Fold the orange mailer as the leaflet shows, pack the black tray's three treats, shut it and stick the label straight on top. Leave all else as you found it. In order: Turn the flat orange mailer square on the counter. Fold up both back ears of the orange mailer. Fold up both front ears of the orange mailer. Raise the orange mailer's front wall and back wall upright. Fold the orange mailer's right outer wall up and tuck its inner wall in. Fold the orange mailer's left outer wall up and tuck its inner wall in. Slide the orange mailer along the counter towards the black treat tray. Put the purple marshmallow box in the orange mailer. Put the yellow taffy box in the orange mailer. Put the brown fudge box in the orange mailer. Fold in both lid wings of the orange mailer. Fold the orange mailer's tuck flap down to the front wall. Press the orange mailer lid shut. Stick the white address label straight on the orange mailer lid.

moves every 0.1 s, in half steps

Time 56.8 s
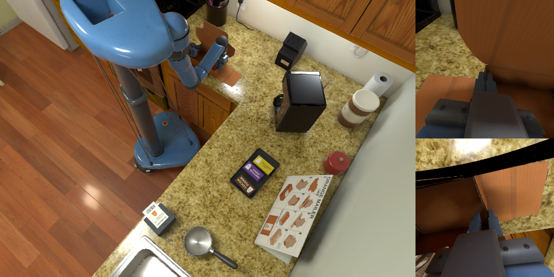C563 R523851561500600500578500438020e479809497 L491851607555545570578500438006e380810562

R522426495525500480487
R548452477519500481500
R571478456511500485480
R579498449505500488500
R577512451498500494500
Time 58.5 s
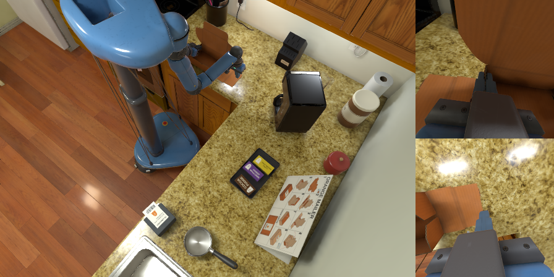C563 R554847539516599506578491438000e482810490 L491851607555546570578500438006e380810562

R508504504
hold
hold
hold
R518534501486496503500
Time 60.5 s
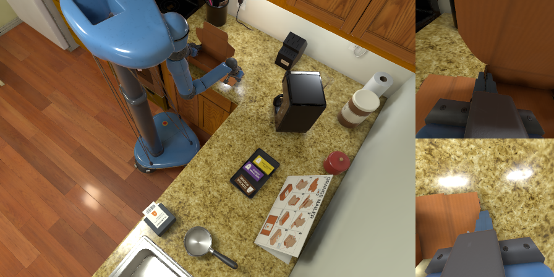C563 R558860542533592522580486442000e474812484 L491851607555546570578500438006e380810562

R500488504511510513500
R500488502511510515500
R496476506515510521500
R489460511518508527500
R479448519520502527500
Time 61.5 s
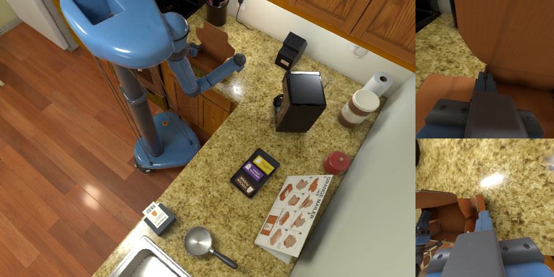C563 R546841554496585552573538444000e481811486 L491851607555546570578500438006e380810562

R464514566527498522540
R451518555527502520540
R445512547525508510540
R445506543520512495536
R454504535509510483500
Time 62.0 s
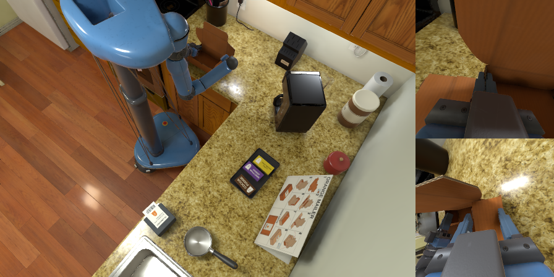C563 R533842566495572570568553450066e472812482 L491851607555546570578500438006e380810562

R460512530495506478500
R468528524487504477500
R477542519485502479497
R481552515483500483500
R483560511483498485500
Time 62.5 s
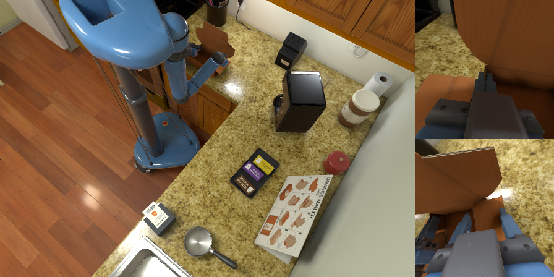C563 R529843569519577562577527442065e465812477 L491851607555546570578500438006e381810562

R487568509485498487493
R492578506485498487480
R506504508500500500500 L506506508500500500500
R507506508499500510504
R511510513500500506500 L508506506
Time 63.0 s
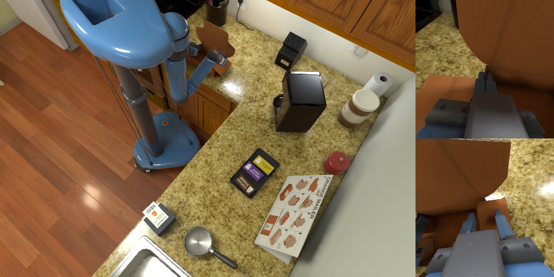C563 R530844570531576556580511440045e463813475 L491850608555547570579500438006e380811562

hold
hold
R500506498
hold
hold
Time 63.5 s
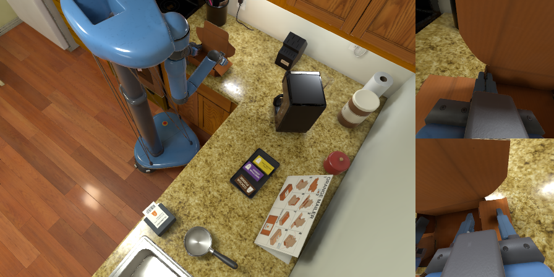C563 R530844570530577556579512440059e463812475 L491850608555546570579500438006e381811562

L502508500500500500500
hold
hold
R502500500507500510485 L504512502
R504496498515500521500 L506518502
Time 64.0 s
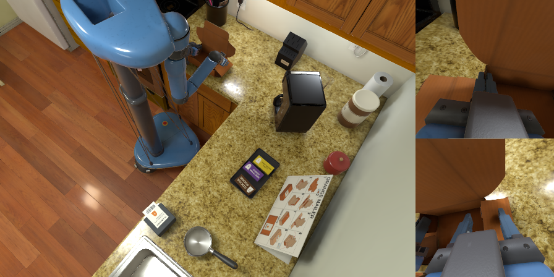C563 R530844570526576559578519441060e463812476 L491850608555547570579500438006e381810562

R506496496518502525500 L506524504
R506498498518502527500 L506528506
R508498500516500527500
R508498500516500525500 L505528508
R510496503516500525500
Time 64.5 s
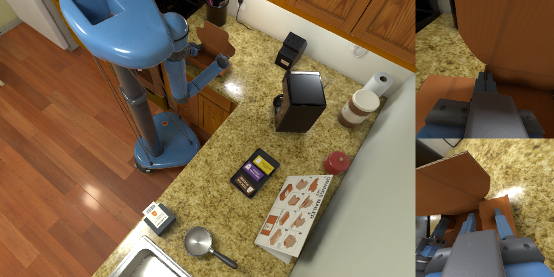C563 R531842569511570570571544445045e464812477 L492850608555546570579500438006e381811562

R510496503516500525500
R510494501516500525500
R510494501516502525500
hold
R504502504504500506500
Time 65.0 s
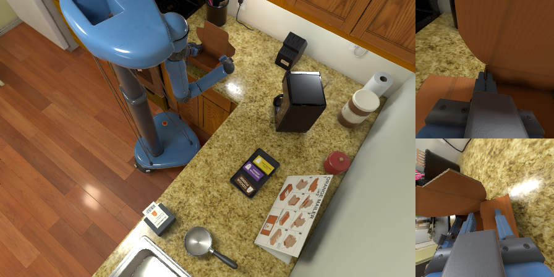C563 R532840568498560580560565453045e467812479 L492850608555546570578500438006e381811562

hold
R504504504500500500477
R504504504498500500500
hold
hold
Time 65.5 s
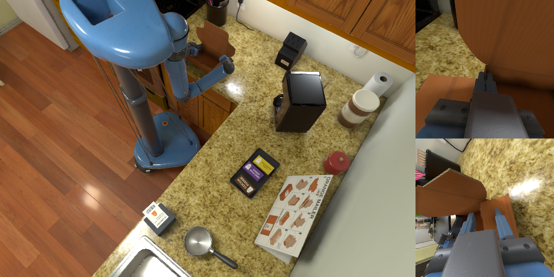C563 R532840568498560580560565453040e467812479 L492850608555546570579500438006e381811562

hold
hold
hold
hold
R506506504500500500489
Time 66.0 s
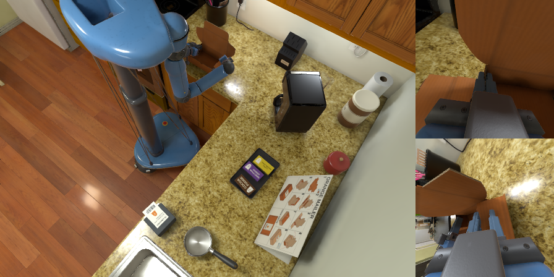C563 R532840568498560580560565453015e467812479 L492850608555547569579500438006e381811562

R510510503498498500500
R512512501496498502489
R512512499
R519508489490496499500
R530500472478488497500
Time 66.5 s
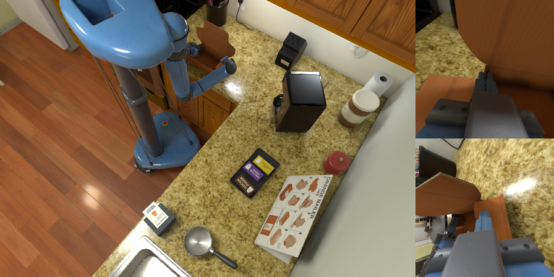C563 R535841565495565576562562451000e469812480 L492850608555547569579500438006e381811562

R542496465472486496500
R548500467470486498500
R540504476478490499540
R523504491490496499540
R508504502496500500540
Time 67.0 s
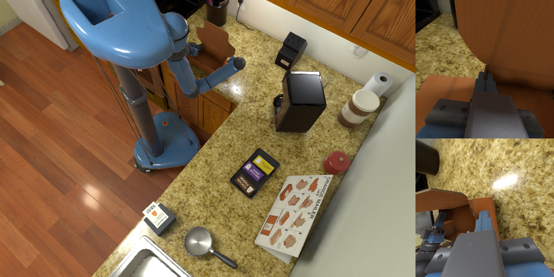C563 R543841558491577563567551447000e479811485 L492850608555547569579500438006e381811562

R504502504498500500540
R504502504500500500540
R506504504500500502540
R506504506500500502528
hold
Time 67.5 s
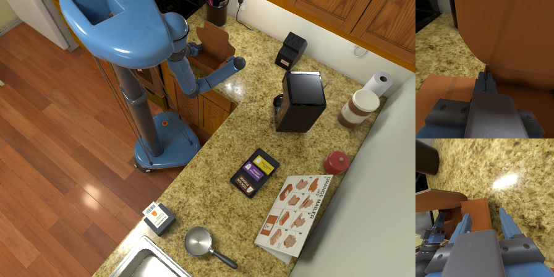C563 R543841558491577563567551446064e480811485 L492850608555547569579500438006e381811562

R504502504
hold
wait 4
R506504504
hold
R506504506
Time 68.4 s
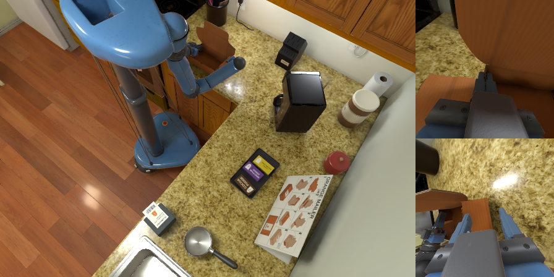C563 R543841558491577563567551447064e480811485 L492850608555547569579500438006e381811562

hold
hold
R485512519511502509504
R464518534521506517506
R451518541519508509500
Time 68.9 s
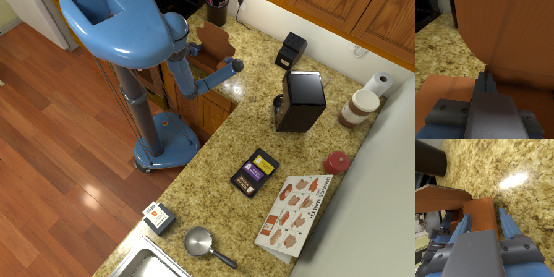C563 R537843562488570570562561450069e477811484 L492851608555547569579500438006e381811562

R451512543512508495504
R462508534503506488500
R476506525495504486496
R485506521491502483500
R487506519491502485500
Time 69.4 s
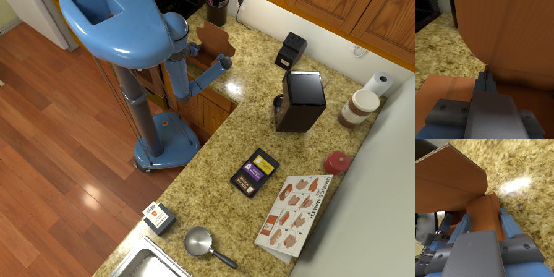C563 R528844569500572570567552447066e467812479 L492851608555547569579500438006e381811562

R493506514
R500504508500500498500
R504504504500500500500
hold
R504506504498500500496
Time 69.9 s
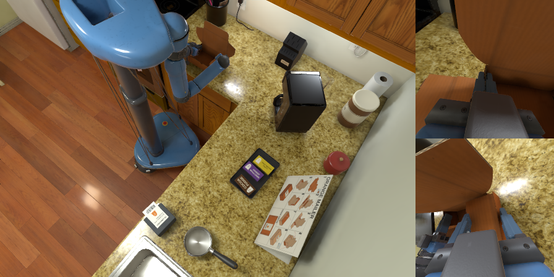C563 R527844569502572569568549446066e466812478 L492851608555547569579500438006e381811562

R502516508493500490500
R500524508485502479500
R500528508482502473500
R502530506482502471500
R504538504482502471496
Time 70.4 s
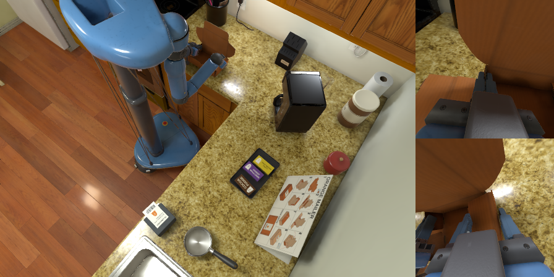C563 R527849570520578559576526440059e464812476 L492851608555547569579500438006e381811562

R506544500480500471482
R512544495480500471500
R516540495484500475485
R518522495489500485500
R516506495
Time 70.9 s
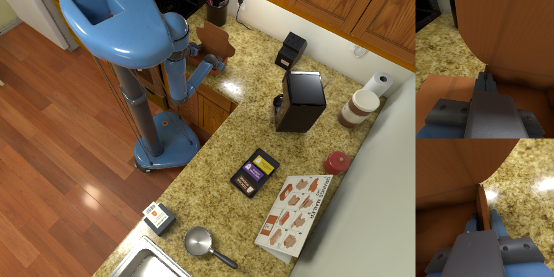C563 R529857569537579549578502438031e463812474 L492851608555547569579500438006e381811562

hold
R510502501
hold
R510502501500500498469
hold
hold
